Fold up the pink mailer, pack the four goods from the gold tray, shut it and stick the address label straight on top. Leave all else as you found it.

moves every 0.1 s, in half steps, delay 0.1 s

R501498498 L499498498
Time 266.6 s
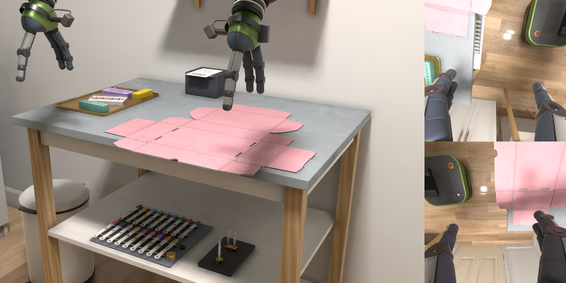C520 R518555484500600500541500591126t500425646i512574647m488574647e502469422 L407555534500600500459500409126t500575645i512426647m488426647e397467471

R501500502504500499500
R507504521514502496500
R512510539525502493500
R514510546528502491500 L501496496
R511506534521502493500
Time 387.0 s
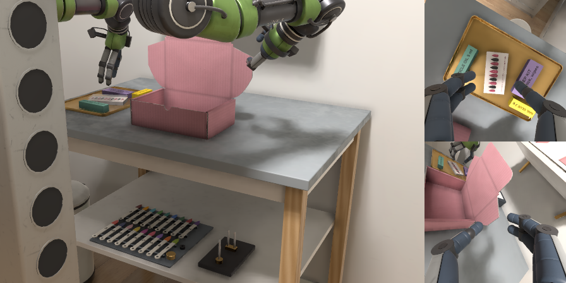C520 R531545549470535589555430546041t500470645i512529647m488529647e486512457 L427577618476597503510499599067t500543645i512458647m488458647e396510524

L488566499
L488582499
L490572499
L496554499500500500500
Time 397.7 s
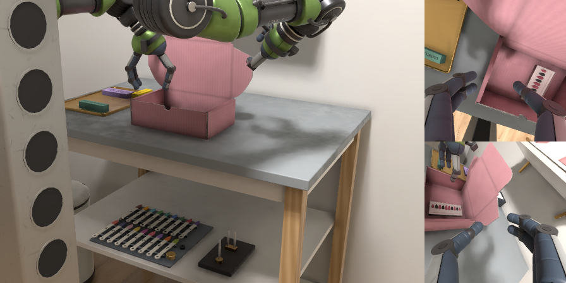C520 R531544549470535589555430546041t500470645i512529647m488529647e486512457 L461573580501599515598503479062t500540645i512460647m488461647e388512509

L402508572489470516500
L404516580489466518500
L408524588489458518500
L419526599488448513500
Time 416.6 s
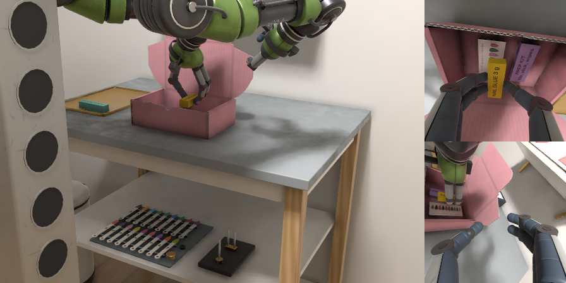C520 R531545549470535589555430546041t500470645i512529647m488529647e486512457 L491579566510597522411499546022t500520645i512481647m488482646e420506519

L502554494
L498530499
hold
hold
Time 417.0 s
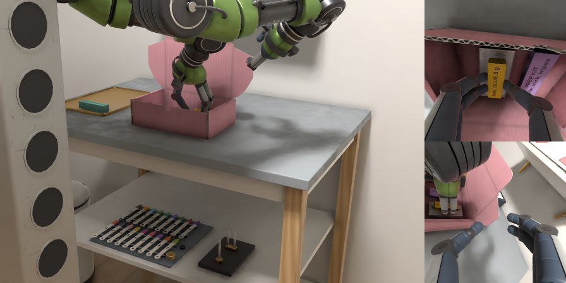C520 R531544549470535589555430546041t500470645i512529647m488529647e486512457 L492588564511597522412499547022t500520645i512481647m488482646e424504520

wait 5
L496500501
hold
hold
Lt500496499i500503499m500503499
L498500499t500501500i500501500m500501500
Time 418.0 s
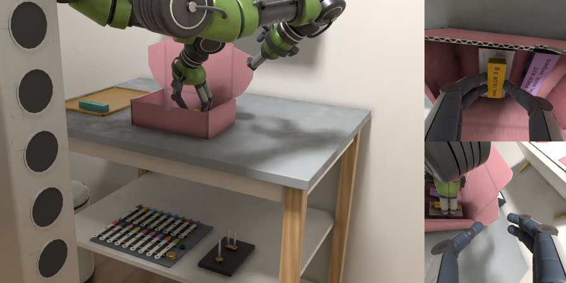C520 R531544549470535589555430545041t500470645i512529647m488529647e486512457 L492588565511597521412500547022t500520645i512481646m488482646e424504520

Lt500502500i500499500m500498500
Lt500503500i500497500m500497500
Lt500503500i500495500m500496500
Lt500503500m500496500
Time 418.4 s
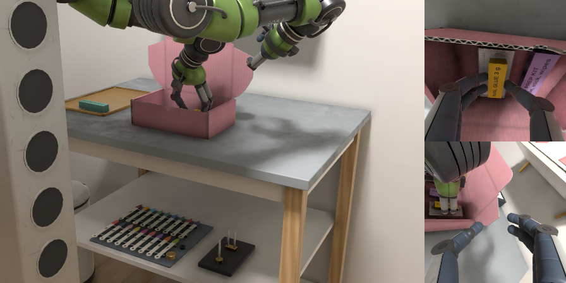C520 R531545549470535589555430546041t500470645i512529647m488529647e486512457 L492588565511597521412500547026t500523645i512480646m488480646e424504520

Lt500501500i500495501
Li500495501
L498496499
L498492499i500496501
L498468499
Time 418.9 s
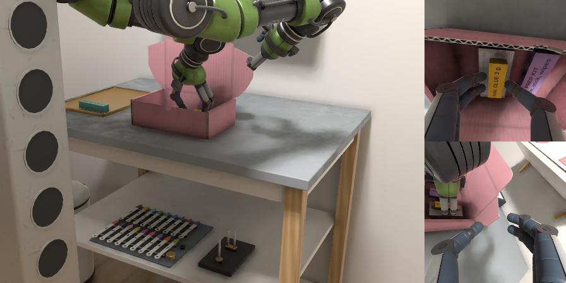C520 R531544549470535589555430546041t500470645i512529647m488529647e486512457 L492588565511597522412500547031t500525645i512476646m488476646e424504520

L498430499t500501500i500499500m500499500
L475414514507492496500
L433424539520478489500i500501499
L390452562529460479500t500501500i500501500m500499500
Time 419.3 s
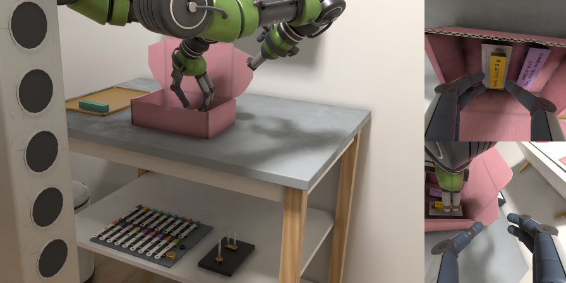C520 R531545549470535589555430546041t500470645i512529647m488529647e486512457 L492580565511597522411500546033t500525645i512474647m488476646e421505519

L366468574534440468500
L369480570533428458500
L382488562527418451500
L400496550519414447500
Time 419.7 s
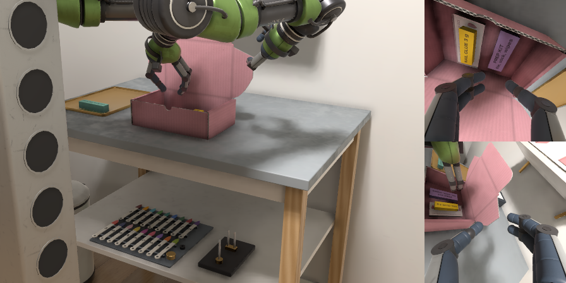C520 R531544549470535589555430546041t500470645i512529647m488529647e486512457 L474574576516590541403508521034t500526645i512475647m488475646e403510515

L414500540514412444500
L424504532512410445500
L432506526508410444500
L439506524505408445500
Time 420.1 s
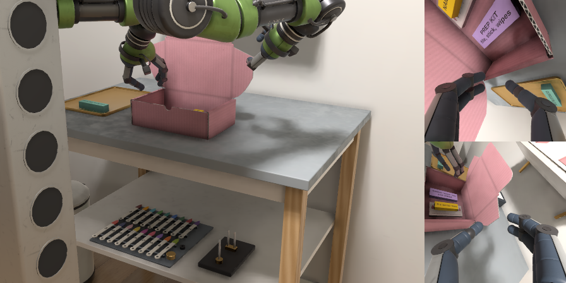C520 R531544549470535589555430546041t500470645i512529647m488529647e486512457 L460573583518580558410537478034t500526645i512475647m488475646e392512511

L442506521501408446500
L446506520501408446500
L451506517499408448500
L454504516499408448500
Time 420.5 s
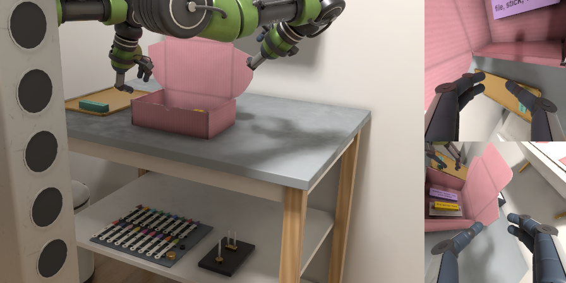C520 R531544549470535589555430546041t500470645i512529647m488529647e486512457 L450574587509574566445560441034t500526645i512475647m488475646e387512508

L456504514496406449500
L458504515494406450500
L460502516494406450500
L460502516491406452500
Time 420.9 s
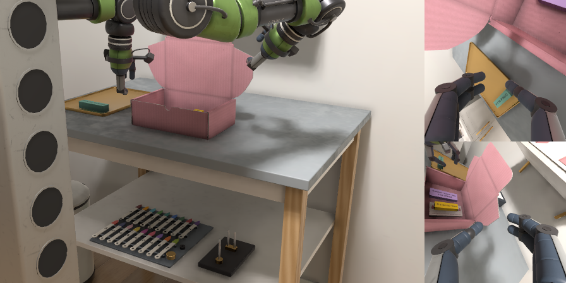C520 R531544549470535589555430546041t500470645i512529647m488529647e486512457 L443575590496574567499567426034t500526645i512475647m488475646e385512506

L461502514491406454500
L461502514489406453500
L463502514486406454500
L463500514486404456500
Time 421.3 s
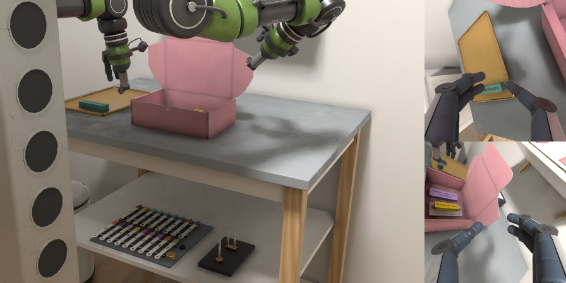C520 R531544549470535589555430546041t500470645i512529647m488529647e486512457 L437576592483580557553556436034t500526645i512475647m488475646e384511504

L465500515484404456500
L465500515483404458500
L463502514481406459500
L463502512478406460500
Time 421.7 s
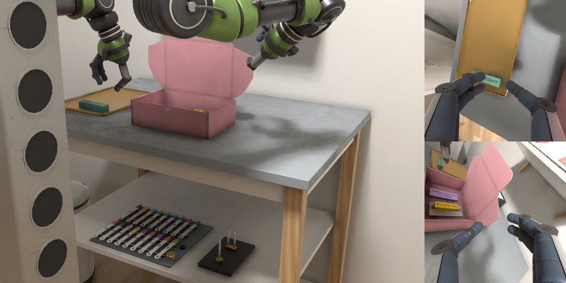C520 R531544549470535589555430546041t500470645i512529647m488529647e486512457 L431576595478589539589534471034t500526645i512475647m488475646e385511503

L463502512476406460500
L463502514474406461500
L461502514472406461500
L460500516469406462500
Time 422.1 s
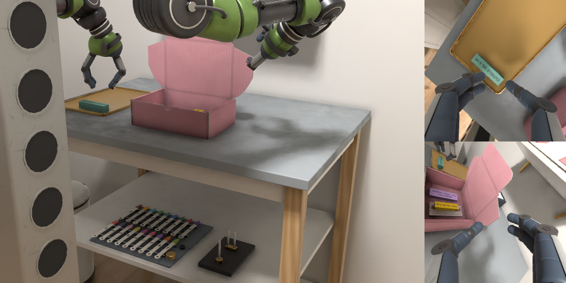C520 R531544549470535589555430546041t500470645i512529647m488529647e486512457 L425577596485597517598512518034t500526645i512475647m488475646e386511503

L458500515469406462500
L460498516467406461500
L460498517467408461500
L466496515472424467500
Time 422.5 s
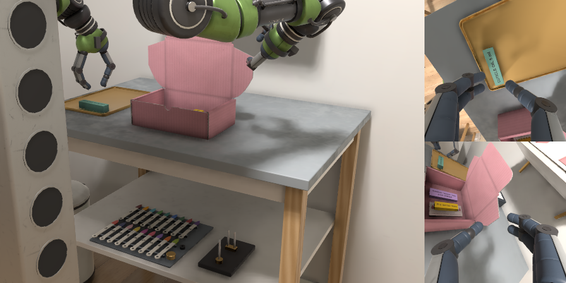C520 R531544549470535589555430546041t500470645i512529647m488529647e486512457 L419577598503600496577500564034t500526645i512475647m488475646e387512505

L478496510483450479500
hold
hold
L498500499
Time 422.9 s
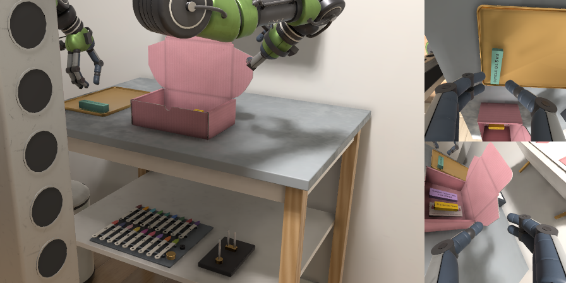C520 R531544549470535589555430546041t500470645i512529647m488529647e486512457 L416577600521597488551500586034t500526645i512475647m488475646e388512506

hold
L501506498t500501500i500499500m500499500
L506534493500498500500
L514564489
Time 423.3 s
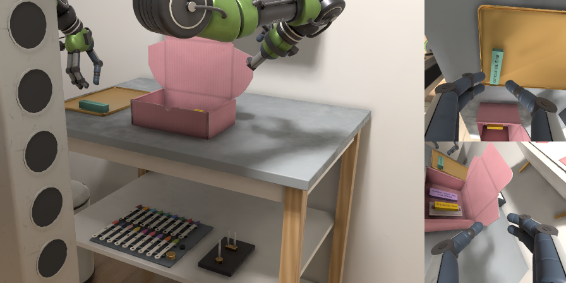C520 R531544549470535589555430546041t500470645i512529647m488529647e486512457 L416577600521597488551500586035t500527645i512475647m488475646e388512506

L514578489
L508572494500498500500
L501554496
L499536498
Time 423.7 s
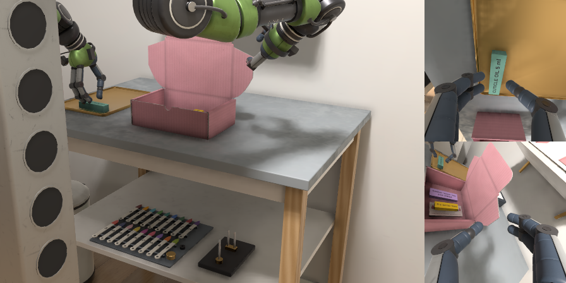C520 R531544549470535589555430546041t500470645i512529647m488529647e486512457 L418589599521597488550500587036t500527645i512474647m488474646e388512508

L499520498
hold
hold
hold
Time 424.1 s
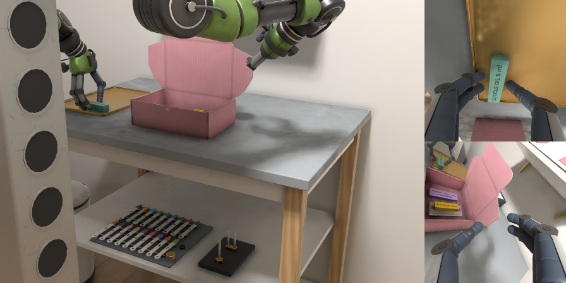C520 R531544549470535589555430546041t500470645i512529647m488529647e486512457 L417592599521597488549500587036t500527645i512474647m488474646e388512509

hold
hold
hold
L501498498
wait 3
Lt500497500i500505500m500504500
Lt500496500m500505500
Lt500496500i500505500
Lt500496500i500505500m500505500
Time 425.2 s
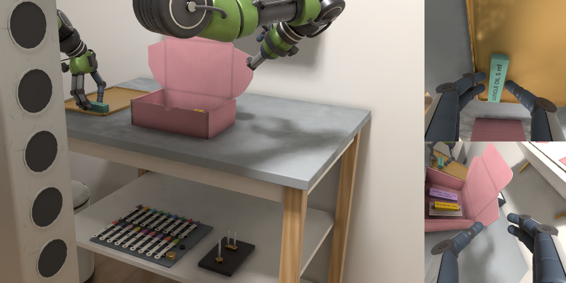C520 R531544549470535589555430546041t500470645i512529647m488529647e486512457 L418592599521597488549500587031t500525645i512477647m488477646e388512509

Lt500496500i500505500m500505500
Lt500496500i500505500m500505500
Lt500496500i500506500m500505500
Lt500499500i500501500m500501500
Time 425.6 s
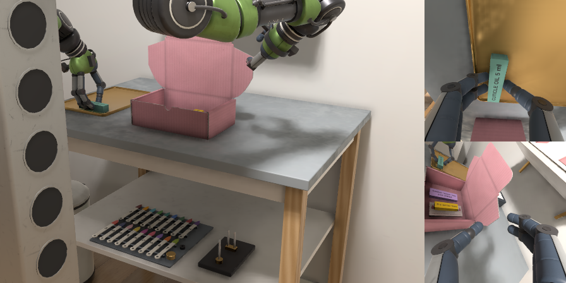C520 R531544549470535589555430546041t500470645i512529647m488529647e486512457 L418592599521597488549500587022t500521645i512482647m488482647e388512509

Lt500497499i500503499m500503499
Lt500493497i500506497m500505498
Lt500491497i500507497m500506498
Lt500492497
Lt500492498i500507498m500507498
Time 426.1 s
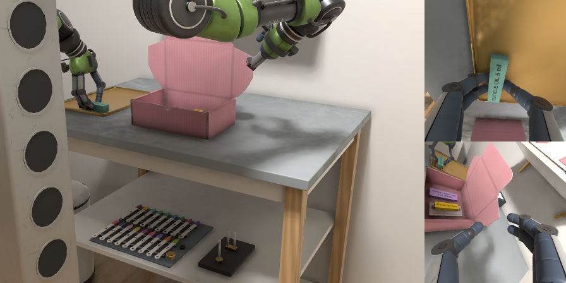C520 R531544549470535589555430546041t500470645i512529647m488529647e486512457 L418592599521597488549500587020t500520645i512483647m488483647e388512509

hold
hold
L501490498
L501478498
L501456498
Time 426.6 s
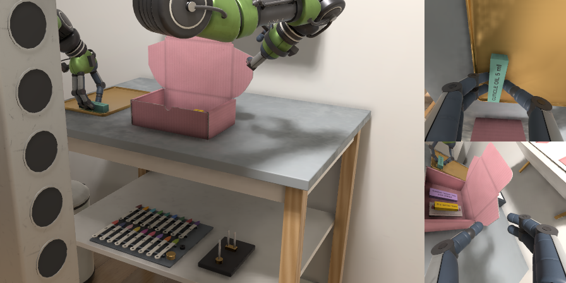C520 R531544549470535589555430546041t500470645i512529647m488529647e486512457 L418592599521597488549500587020t500519645i512483647m488483647e388512508

L505440497
L535436485497500497500
L574444474492500493500
L607448462492504491500
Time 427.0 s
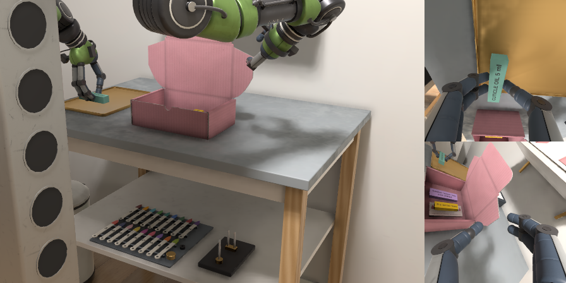C520 R531544549470535589555430546041t500470645i512529647m488529647e486512457 L419584599521597488549500587020t500519645i512483647m488483647e388512506

L623448457496512493500
L626452453502522494500
L622458452503528497500
L614468452504534499500
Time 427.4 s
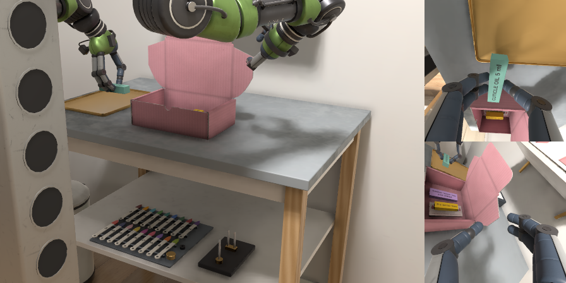C520 R531544549470535589555430546041t500470645i512529647m488529647e486512457 L437576593524596484554501584020t500519645i512483647m488483647e387512505

L605476453506534502500
L597480453508534502500
L593484452508534502500
L594490450506534502500
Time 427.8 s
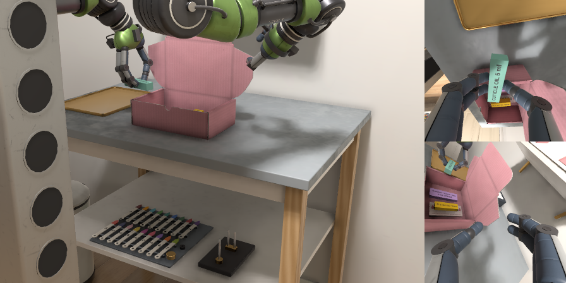C520 R531544549470535589555430546041t500470645i512529647m488529647e486512457 L454572585520597483568499573020t500519645i512483647m488483647e387512508

L592500448504532501500
L587522450499530502500
L575546457497526503500
L552576471495520503500
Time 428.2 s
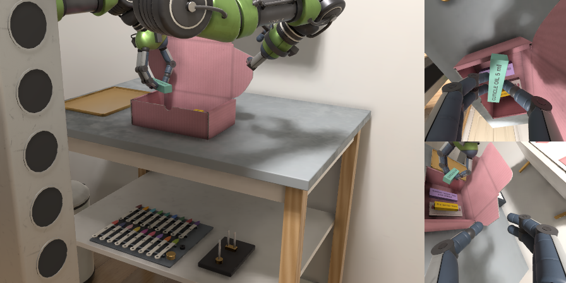C520 R531544549470535589555430546041t500470645i512529647m488529647e486512457 L469572578515597483580498560020t500519645i512483647m488483647e390512511

L527592485
L509582492498504499500
L499558498
L497532497
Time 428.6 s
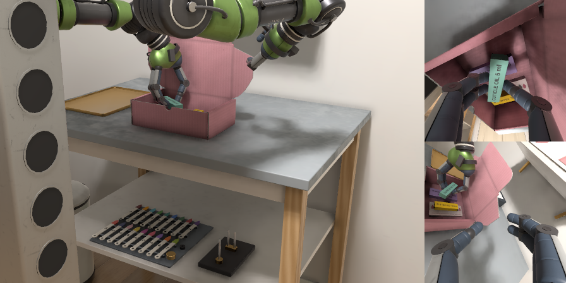C520 R531545549470535589555430546041t500470645i512529647m488529647e486512457 L476585574512597479585501553020t500519645i512483647m488483647e395511516

hold
hold
hold
hold
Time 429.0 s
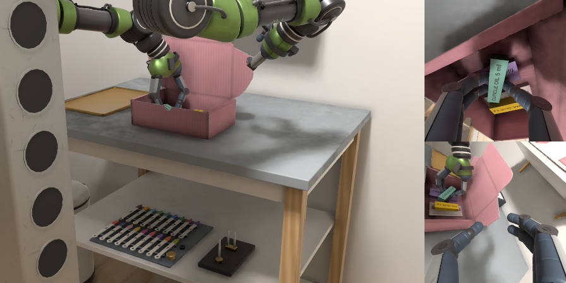C520 R531544549470535589555430546041t500470645i512529647m488529647e486512457 L476589574512597480585500553020t500519645i512483647m488483647e396511517

Lt500496499i500504499m500503499
Lt500501500i500501500m500501500
Lt500502500i500498500m500498500
Lt500503500i500497500m500497500
Lt500503500i500496500m500496500
Lt500507500i500490500m500492500
Lt500507500i500487500m500491500
Li500487500
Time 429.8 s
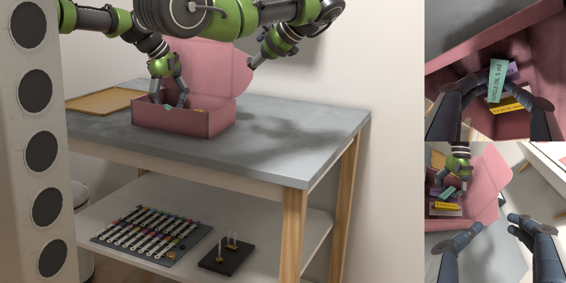C520 R531544549470535589555430546041t500470645i512529647m488529647e486512457 L476589574512597480585500553029t500524645i512480646m488478647e396511517

Lt500503500i500494500
Li500499500
L498496499i500502500
L498490499
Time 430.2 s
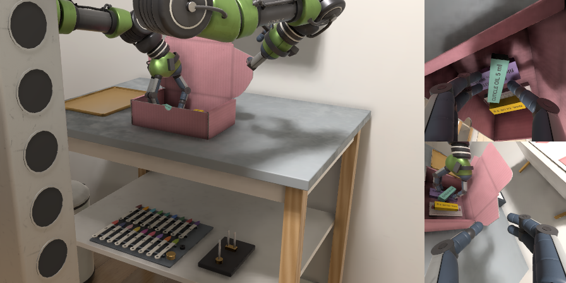C520 R531544549470535589555430546041t500470645i512529647m488529647e486512457 L476589574512597480585500553043t500530645i512469647m488471647e396511517

L498466499i500502500
L498428499
L487406502509514496500
L464410510525540493500
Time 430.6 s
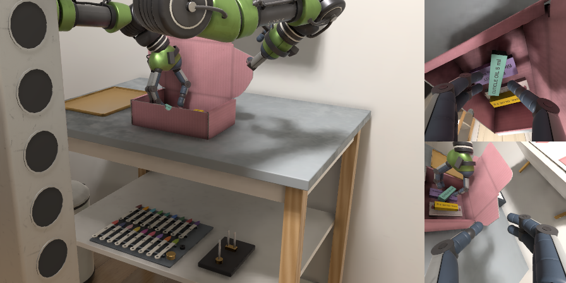C520 R531545549470535589555430546041t500470645i512529647m488529647e486512457 L476583574513597480585500553042t500530645i512471647m488471647e395511516

L445430517541564489500
L438446528549578489500
L442454533553586488500
L451458540555588491500
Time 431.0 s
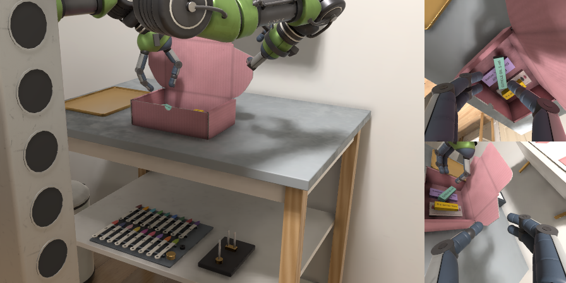C520 R531544549470535589555430545041t500470645i512529647m488529647e486512457 L468571577513599496597488522042t500530645i512471647m488471647e389512510

L457462542557588491500
L461464543557588491500
L461464541557586490500
L461462541560586488500
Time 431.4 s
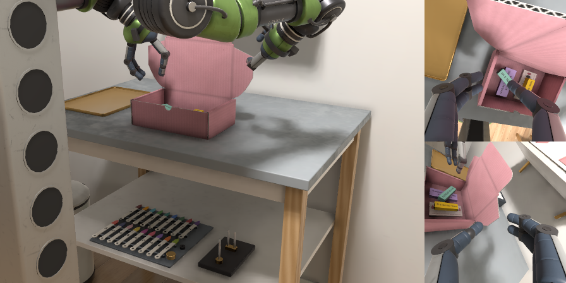C520 R531545549470535589555430546041t500470645i512529647m488529647e486512457 L461565585522596518594484470042t500530645i512471647m488471647e387512507

L461462541562584487500
L461460541564582487500
L464460539565582485500
L469462537565580485500
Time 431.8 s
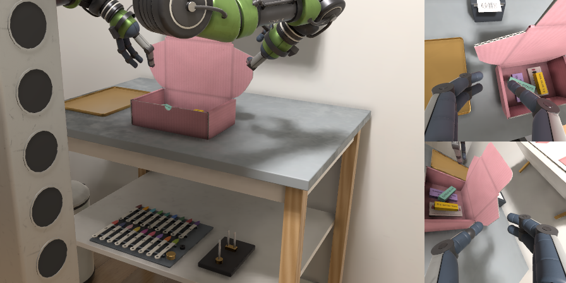C520 R531544549470535589555430546041t500470645i512529647m488529647e486512457 L455559592540585535569497428042t500530645i512471647m488471647e386512506

R500498506499500502500 L473462536565580483500
R502498521498500506500 L479462536566580482500
R505496535495500509500 L486460535566578480500
R506496543495498511500 L491460537565578477500
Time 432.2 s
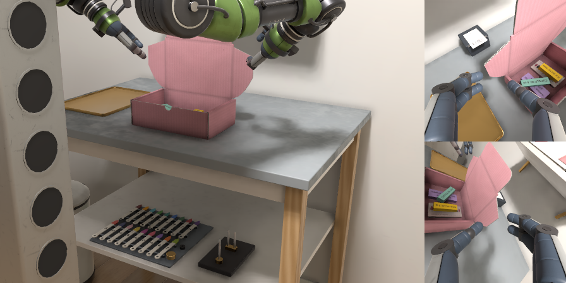C520 R531544550470535589556431546041t500470645i512529647m488529647e487512458 L452553598564566539533522408042t500530645i512471647m488471647e388512508

R507496548495498511500 L496460536566576473500
R509496548495498511500 L498458537567574471500
R505496539497500510500 L499464527557560475500
R503496524 L499476516538540484500
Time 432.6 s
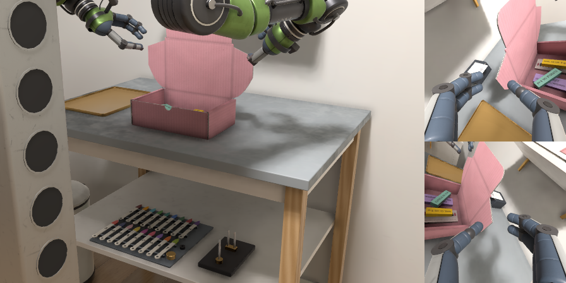C520 R532544558467535587560436548041t500470645i512529647m488529647e493511463 L452546604586543527501552415042t500530645i512471647m488471647e389511517

R499498510499500504500 L499488504
hold
hold
hold
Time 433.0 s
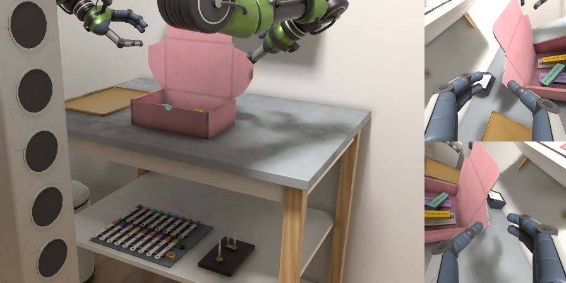C520 R532544560466535587561438549041t500470645i512529647m488529647e496511465 L452544605591536521493562422042t500530645i512471647m488471647e390511521

R501498498
hold
R497508503493500502500 L504508499493500504500
R490526514483502510500 L517526499480500511500
R482544520476502512500 L526544495475500514500
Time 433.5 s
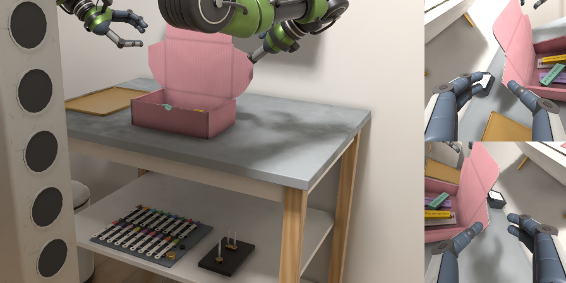C520 R532544561466537587561439550041t500470645i512529647m488529647e496511465 L452544605591537520493561421042t500530645i512471647m488471647e390511522

R477556522480500511500 L531556492480500511500
R474558519 L529558487
R475552516495498503500 L525552484
R479540508 L518538487
